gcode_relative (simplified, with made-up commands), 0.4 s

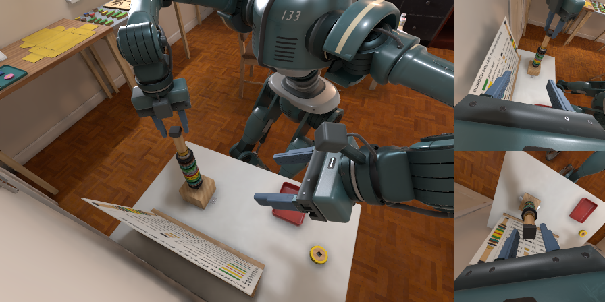R 489 59 348, 0 0 -100, -91 42 0, 43. L 429 332 409, 35 -71 -61, -90 -44 -1, 74. Base. Camera 580 454 728, -31 -53 -79, -80 59 -8

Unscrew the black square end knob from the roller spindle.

T1 G91 G1 X0.3 Y0.5 Z0.0 A-0.1 B-0.1 C-45.0 S43.2
